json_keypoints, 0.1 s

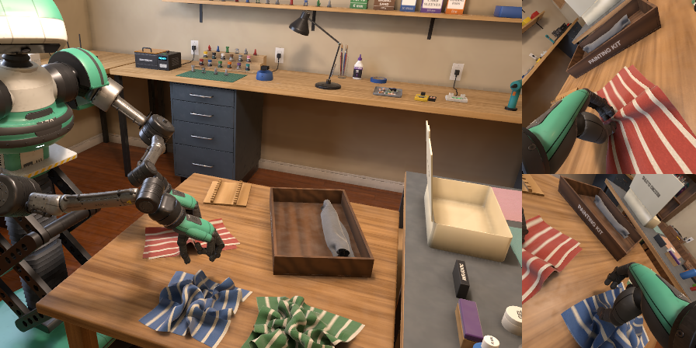R 680 -72 815, 0 1 -100, 73 68 1, 44, tips 15 17 124, 24 77 125, 6 77 125, -10 40 66, -21 39 60. L 531 97 756, 5 3 -100, -73 -68 -6, 1, tips 16 -39 123, 24 -55 125, 7 -56 124, -10 -43 56, -22 -41 51. Base. Camera 1129 -770 1425, -35 84 -42, 91 41 4
{"right": {"points": [679.5, -73.1, 935.4, 656.4, -94.2, 815.2, 703.3, -50.2, 815.6], "thumb": [14.7, 17.4, 124.5], "index": [23.7, 76.7, 125.1], "middle": [6.2, 76.7, 125.1], "ring": [-9.8, 40.1, 65.9], "little": [-21.0, 39.0, 59.5]}, "left": {"points": [525.6, 92.9, 876.1, 523.7, 89.3, 755.7, 539.2, 103.7, 756.9], "thumb": [15.6, -39.4, 122.8], "index": [23.8, -55.3, 124.6], "middle": [6.7, -55.8, 124.1], "ring": [-10.0, -43.2, 55.9], "little": [-21.8, -41.5, 51.1]}, "base": [0.0, 0.0, 0.000]}

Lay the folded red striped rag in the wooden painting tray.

{"right": {"points": [675.1, -69.1, 934.9, 651.8, -90.5, 814.7, 699.1, -46.1, 815.2], "thumb": [14.9, 16.9, 124.5], "index": [23.7, 77.1, 125.1], "middle": [6.2, 76.9, 125.1], "ring": [-9.9, 40.0, 66.0], "little": [-20.7, 38.9, 59.5]}, "left": {"points": [515.0, 86.0, 875.5, 524.3, 89.4, 755.5, 538.9, 102.8, 758.6], "thumb": [17.3, -53.2, 117.7], "index": [21.7, -47.2, 121.6], "middle": [6.0, -49.2, 121.0], "ring": [-10.1, -42.8, 55.4], "little": [-21.3, -41.3, 51.5]}, "base": [0.0, 0.2, 0.000]}
